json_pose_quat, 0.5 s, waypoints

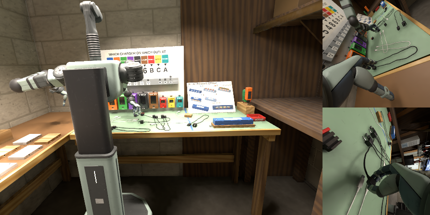R 394 -126 49, -31 12 -94, -37 -93 0, 16, tips 13 26 104, 20 54 105, 6 54 105, -8 36 47. L 333 382 174, 0 -1 -100, -43 90 -1, 81, tips 13 10 103, 18 -89 104, 3 -90 105, -11 -90 102. Base. Camera -905 -416 447, 97 6 -25, 4 -100 -5
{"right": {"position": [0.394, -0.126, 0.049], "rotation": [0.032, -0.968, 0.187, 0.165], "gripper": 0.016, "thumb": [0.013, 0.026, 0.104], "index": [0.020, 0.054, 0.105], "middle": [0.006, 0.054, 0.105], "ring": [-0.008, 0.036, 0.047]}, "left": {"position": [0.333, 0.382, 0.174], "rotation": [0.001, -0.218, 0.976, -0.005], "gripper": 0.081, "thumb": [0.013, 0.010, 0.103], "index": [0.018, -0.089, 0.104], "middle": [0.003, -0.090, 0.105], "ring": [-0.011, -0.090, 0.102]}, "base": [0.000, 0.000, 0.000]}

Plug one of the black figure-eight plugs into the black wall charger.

{"right": {"position": [0.402, -0.107, 0.058], "rotation": [-0.001, -0.986, -0.006, 0.166], "gripper": 0.001, "thumb": [0.013, 0.046, 0.096], "index": [0.019, 0.044, 0.102], "middle": [0.005, 0.043, 0.101], "ring": [-0.008, 0.035, 0.048]}, "left": {"position": [0.333, 0.381, 0.174]}}
